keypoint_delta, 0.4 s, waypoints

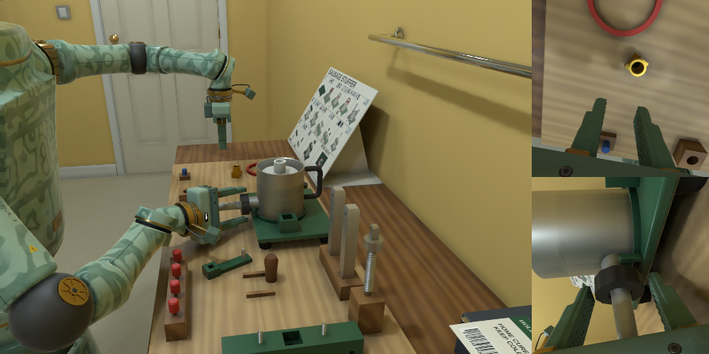R -59 418 819, 75 12 65, 4 97 -22, 57. L -125 372 1112, -1 100 0, 14 0 -99, 30. Base. Camera 485, 0 39 92, 100 1 0

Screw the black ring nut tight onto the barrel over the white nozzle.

R498470517500577503511539434 L500500500
